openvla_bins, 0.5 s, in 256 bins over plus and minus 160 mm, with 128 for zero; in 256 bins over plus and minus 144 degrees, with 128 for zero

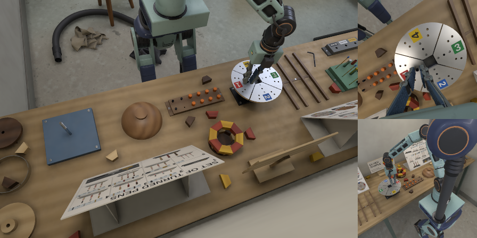R 289 -164 915, -8 45 89, 99 -4 11, 17. Base. Camera 1662, 8 -45 -89

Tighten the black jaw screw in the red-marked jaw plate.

128 128 128 130 118 108 0 128 128 128
